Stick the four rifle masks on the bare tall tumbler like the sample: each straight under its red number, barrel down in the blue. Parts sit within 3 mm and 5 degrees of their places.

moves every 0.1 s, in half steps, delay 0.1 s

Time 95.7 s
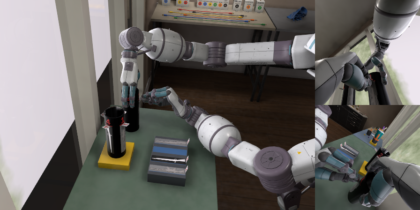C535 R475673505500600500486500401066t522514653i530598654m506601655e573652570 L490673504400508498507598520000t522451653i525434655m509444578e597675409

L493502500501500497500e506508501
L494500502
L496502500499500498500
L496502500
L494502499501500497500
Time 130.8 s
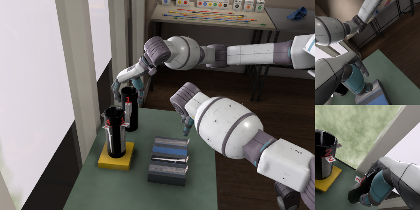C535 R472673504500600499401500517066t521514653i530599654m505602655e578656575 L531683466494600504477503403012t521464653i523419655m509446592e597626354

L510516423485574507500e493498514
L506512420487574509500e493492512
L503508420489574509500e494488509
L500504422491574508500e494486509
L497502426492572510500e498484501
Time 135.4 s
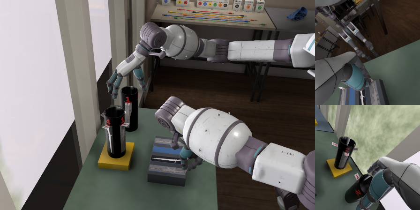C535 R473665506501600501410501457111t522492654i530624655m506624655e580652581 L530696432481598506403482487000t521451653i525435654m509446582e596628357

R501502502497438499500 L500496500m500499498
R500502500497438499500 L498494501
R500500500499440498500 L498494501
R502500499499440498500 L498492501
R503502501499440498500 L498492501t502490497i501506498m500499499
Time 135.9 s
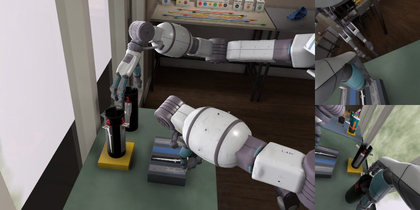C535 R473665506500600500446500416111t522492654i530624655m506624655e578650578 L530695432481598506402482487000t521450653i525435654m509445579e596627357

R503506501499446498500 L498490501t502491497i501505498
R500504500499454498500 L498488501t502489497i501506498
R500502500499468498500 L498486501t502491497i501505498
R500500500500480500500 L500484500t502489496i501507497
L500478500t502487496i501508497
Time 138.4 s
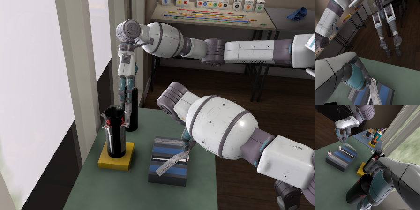C535 R473666506501600500487500401095t521498654i530613655m506614655e571647568 L530681442487599495433487427000t521450653i525434654m509444578e597622355

R500500500t500502500i500495500m500495500 L498484549508424495500t504485495i502511496
Rt500503500i500495500m500495500 L496480553509424496500
Rt500504500i500495500m500495500 L491478556512424497500i501512496e514484477
Ri500495500m500495500 L490478559515424498500e511474481
Rt500503500i500495500m500495500 L488478560516426499500e509466485
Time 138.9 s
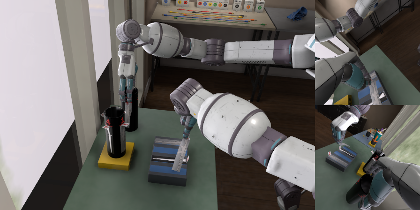C535 R473666506501600500487500401083t521503654i530605655m506607655e571648568 L528676456495600495494495400000t521449653i525434654m509444578e600619349

Rt500504500i500495500m500495500 L487478558517430501500e509462487
Ri500501500m500495500 L485478557518436503500e505442497
Rt500504500i500502500m500495500 L482478554518442505500e502432506
Rt500504500m500495500 L484482549517446508500e499448510
Rt500504500m500500499 L482486547517448508500e495498508
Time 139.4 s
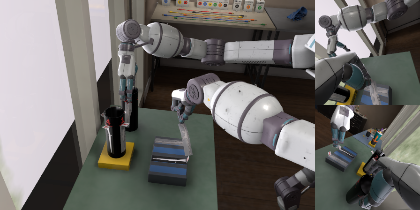C535 R473666506501600500487500401074t521508654i530603655m506600655e570648568 L524671471494600507551509414000t521449653i525434655m509444578e600606349

Rt500504500m500501500 L481486545519450511500e491540508
Ri500497500m500498500 L479490545520450513500
Rt500509500i500493500m500494500 L474488545522450519500
Rt501514499i500490499m500492498 L474492545522450524500
L472496542526448529500
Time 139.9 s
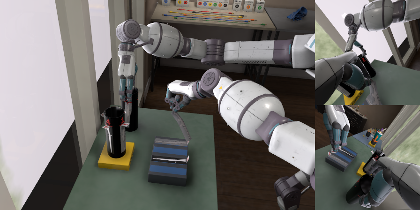C535 R473666506501600500487500401068t522511654i530601655m506599655e570648568 L518667483478596518581528448000t521449653i525434655m509444578e598613353

Rt500516499i499490499m500491498 L470502536527450535500
L471508528527452542500e492622550
L471516518524456549500
L475522509523460554500
L479530501521464558500e516626554
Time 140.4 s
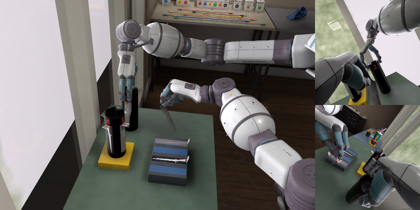C535 R473666506501600500487500401067t522511653i530600654m505598654e571648568 L509668490440577522578562493000t521449653i525434655m509444578e595642363

R500500500 L481534496520468561500e518610555
L482536490516472561500e521596551
R500502500 L487538487513476558500e519582552
L491532489510482548500
L495522492505488534500
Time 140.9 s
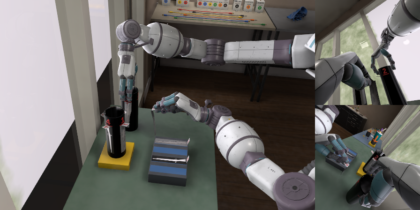C535 R473666506501600500487500401067t522511653i530600654m505598654e571648568 L503675488407535512537591520000t521449653i525434655m509444578e599668376

L497512495503494519500t504487495i501509496
R500504500 L499506498t504489496i501507497
L499502498499498503500t503493498i500503499
L500500500t503494498
hold
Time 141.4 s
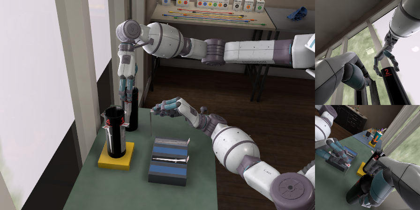C535 R473666506501600500487500401067t521511653i529600654m505598654e571648568 L502676487403523508524594523000t521449653i525433655m509444578e601674381

hold
hold
L497500507499500503500
L494498516
L491498530500500507500e490498533
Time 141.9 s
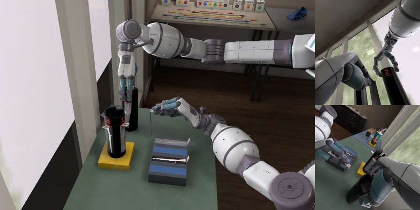C535 R473666506501600500487500401067t521511653i529600654m505598654e571648568 L502676488403522508523595522000t521449653i525433655m509445578e601674381

L488496541499500513500e486498549
L483496551498498515500e487500561
L479496556498498515500
L477496550499500513500e498514563
L476496537499500510500e508524550
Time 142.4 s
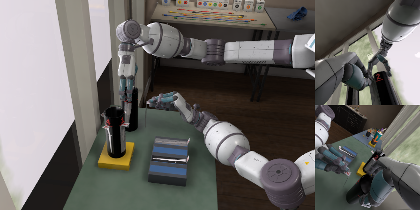C535 R473666506501600500487500401067t521511653i529600654m505598654e571648568 L497674499401511507512597521000t521449653i525433655m509445578e598674395

L477498520t503493498i501505498e510524534
L479500508t503491497i501507497e508520521
L486500504t503493498i501505498e508516512
L489500502t503494499e509514506
Le505510504
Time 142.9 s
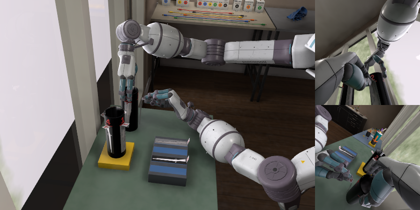C535 R473666506501600500487500401067t521511653i529600654m505598654e571648568 L492674503401508507509597521000t521449653i525433654m509444578e600680403

hold
Rt499516499i500491500m501492499 Lt502494498
hold
hold
hold
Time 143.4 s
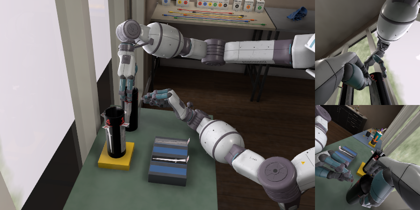C535 R473666506501600500487500401067t520512653i530600655m506599655e571648568 L492674503401508507509597521000t522449653i525433654m509444578e600681404

hold
L497500499
L494500499500502500500
L493500500
L493500500499504498500
L493500500
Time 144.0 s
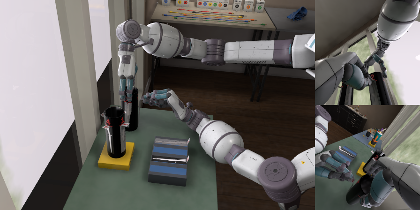C535 R473666506501600500487500401067t520512653i530600655m506599655e571648568 L491674503401508508509597521000t522449653i525433654m509444578e600680403

Rt502516499 L492500498
L492500503
L492500503
L494500502499500498500
L496500500
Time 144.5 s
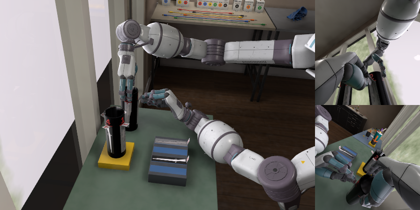C535 R473666506501600500487500401067t520511653i530599655m506599655e571648568 L489674503401508509510597521000t521449653i525433654m509444578e600680403

L496498500501500497500
L496500500501500497500
L496500500
L497500499499500498500
L497500499
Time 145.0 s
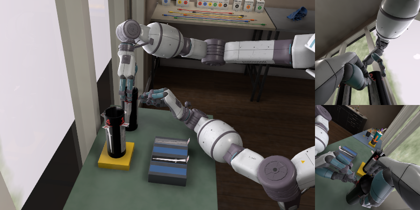C535 R473666506501600500487500401067t520511653i530599655m506599655e571648568 L488673504401510509512597520000t521449653i525433655m509444578e599679403

hold
hold
Rt503516499 Lt503493498i501506498
Lt503491497i501508497
Lt502490497i501509497
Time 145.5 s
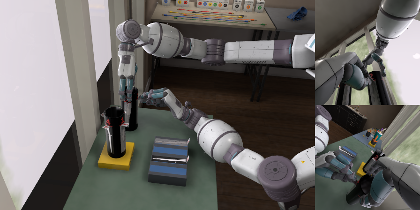C535 R473666506501600500486500401067t521511653i530599655m506599655e570648568 L488673503401511509512597520000t522449653i525433654m509444578e599679403

Lt503488496i502511496
Lt503487495i502512496
L498500501501500497500t503486495i502513495
L498500501500500496500
L500498500498500494500
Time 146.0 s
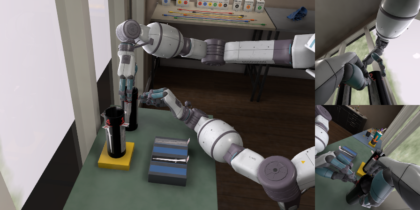C535 R473666506501600500487500401067t521511653i530599655m506598655e570648568 L488673503401512509514597520000t521448652i525433654m509445578e599679403

L500498500498500494500
L498498501500500493500t503491497i501508497
L498500501500500493500t503495499i501504499
L500500500498500494500
L500500500498500494500
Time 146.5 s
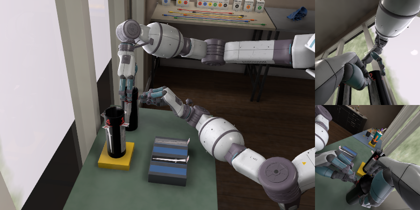C535 R473666506501600500487500401067t521511653i530599655m506598655e570648568 L488673503402518509519596520000t521449653i525432655m509444578e600679402

L498498501500500496500
L498500501500500496500
L500500500
hold
hold
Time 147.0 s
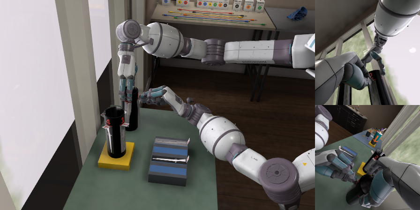C535 R473666506501600500487500401067t522511653i530599655m506598655e570648568 L488673503403521509523596519000t522449653i525432655m509444578e600679401

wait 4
L500500500501500502500
L503500501e498496501
L507502500500500504500e498498501
R500506500 L509502499501500509500e501502502
L509504499502500511500e502506503
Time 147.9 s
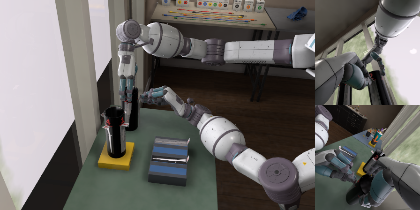C535 R473666506501600500487500401067t522511653i530599655m506598655e571648568 L489673503402519509520596519000t522449653i525432655m509444578e599679401

R500508500 L507504500502500511500
L507506500502500511500
L506506498501498513500
L504504500502500511500
L503504501503500508500
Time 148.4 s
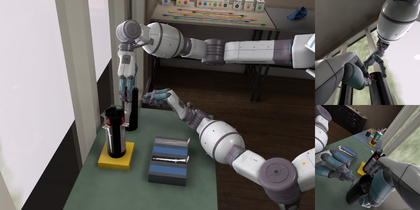C535 R473666506501600500487500401067t522511653i530599655m506598655e571648568 L492674503401508509510597521000t522449653i525432655m509444578e600680402

L499502498500500504500
hold
hold
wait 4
L498502501500498500500
L495502503501498502500
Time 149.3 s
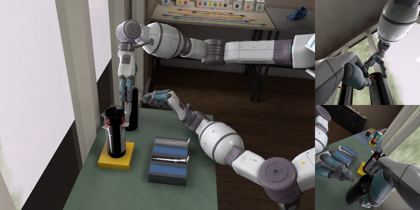C535 R473666506501600500487500401067t522511653i530599655m506598655e571648568 L492674503401505509507597521000t522449653i525432655m509444578e600681403

L493502504501498502500
L492502503
L492502503500498500500
Rt500516499 L492500503
L492500503
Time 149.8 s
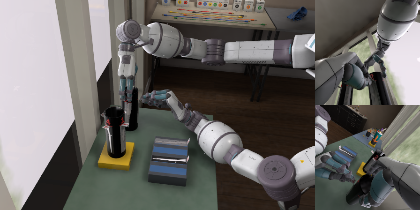C535 R473666506501600500487500401067t522511653i530599655m506598655e571648568 L490674504400504507506597522000t522449653i525432655m509444578e600681406

L491500501
hold
L496500500
L494502502
L494500502501500497500
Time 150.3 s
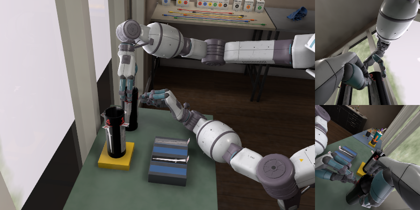C535 R473666506501600500487500401067t521511653i530599655m506598655e571648568 L489674504400505507506597522000t522449653i525432655m509444578e600681407

L496500500
Lt502493497i501507497
L496502500t501494498
Lt502493497i501508497
R501508502 Lt502495498i501506498
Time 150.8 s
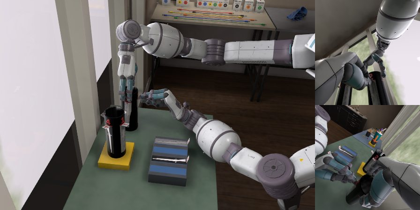C535 R473666506501600500486500401067t520511653i530599655m506598655e571648568 L488674504400506507507597522000t522448653i525432654m509444578e600681407

Lt502493498i501508498
Rt503516499i500492499 Lt502491497i501510497
Lt502490497i501511496
Lt503488496i502512495
Lt503487495i502514495
Li502513495
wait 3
L497500499499500498500
L497500499500500496500
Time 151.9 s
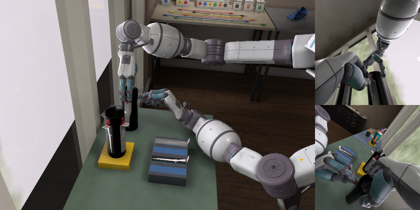C535 R473666506501600500487500401067t521511653i530599655m506598655e571648568 L488674504400506507507597522000t521448652i525433654m509445578e600681407

L499500498500500496500
L499500498500500496500
L497500499498500494500t502492497i501509497
L498500501498500494500t502495499i501505499
L498500501498500494500t502494498i501506498e497494495
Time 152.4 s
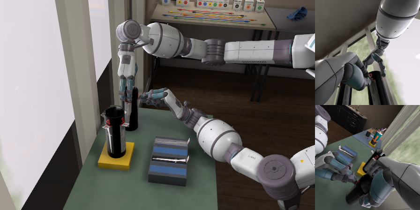C535 R473666506501600500486500401067t521511653i530599655m506598655e571648568 L488674504401510507511597522000t521448652i525433654m509444578e600681406

L498500501500500496500t502492497i501508497e497494495
L497500499500500496500t502493498i501507497e498496497
L500502500500500493500t502494499i501504499
L500500500500500493500i501505499
L500500500500500496500
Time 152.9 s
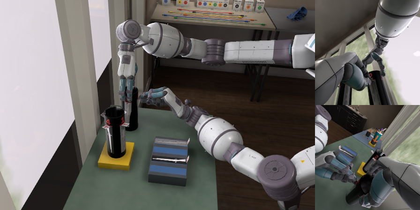C535 R473666506501600500486500401067t522511653i530599655m506598655e571648568 L488674504401515507516596521000t521449653i525433654m509444578e600680404

L497500499t502495498
L497502499499500498500
hold
hold
Lt502493498i501507497
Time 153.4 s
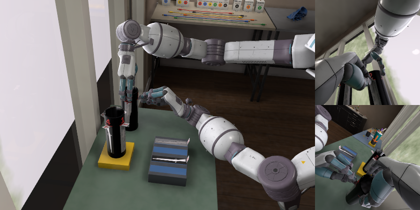C535 R473666506501600500486500401067t522511653i530599655m506598655e571648568 L488674504402517507518596521000t522449653i525432655m509444578e600680404

Lt502492498i501509497
Lt502490497i501510496
Lt501495498i500505498
Lt501494498i501507498
Lt502495498i501506498
hold
Lt501496499i501504498
R500506500 Lt500499500i500501500
Lt499500500i500499500
R500504500 Lt500501500
Li500499500
Lt501502500
Lt500503500i499497500
Lt500508500i499493499m500501503
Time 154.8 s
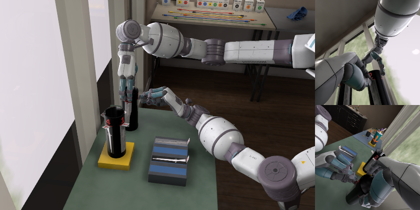C535 R473666506501600500486500401067t522511653i530599655m506598655e571648568 L488674504402517507518596521000t521450653i525430655m509444578e600680404

Lt500511500i499489499m500501505
L503500501t500511500i499491500m500503507
L507500500m500500509
L515500498t500504501m500499506
L524500497m500500504
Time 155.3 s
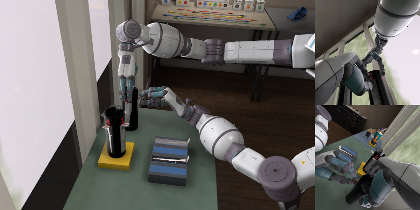C535 R473666506501600500487500401067t522511653i530599655m506598655e571648568 L489674504402517507518596520009t521463653i523419654m509447586e600680403

L532498498501500497500m500500503
L539494501499502491500e504504473
L543484508496508479500m500499503e500494462
L542476514493514467500e498486456
R500504500500506500500 L542466521491522453500e491470453
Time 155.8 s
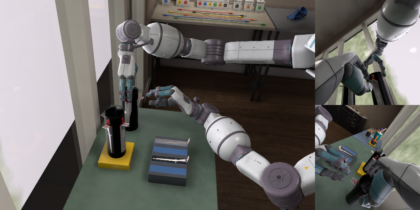C535 R473666506501600500487500401067t522511653i530599655m506598655e571648568 L498673504404525509526595519012t521464654i523419655m509446591e601681397

R500504500500516500500 L540466522488528444500e482450450
R500502500500530500500 L541470516482532443500e479446449
R500502500500542500500e526510540 L541478509479536445500e478438447
R498502501501554502500 L541488497477540449500e478420436
R498502501501562502500 L540490489476544451500e476398430
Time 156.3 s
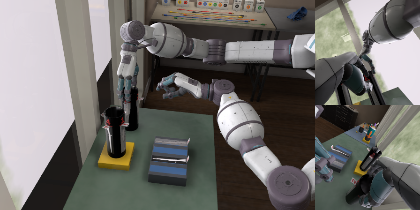C535 R473666506501600500468500405067t522511653i530599655m506598655e574649572 L510667509430567523568573496012t521464654i523419655m509446593e597670385

R499502503500568500500 L541502476474548455500e482386424
R499502503500570500500 L541510467472552461500e489386424
R498502501501570502500 L536514460471556466500e497398433
R498502501501566502500 L534518457473556472500
R498502501501564502500 L529518456474558478500
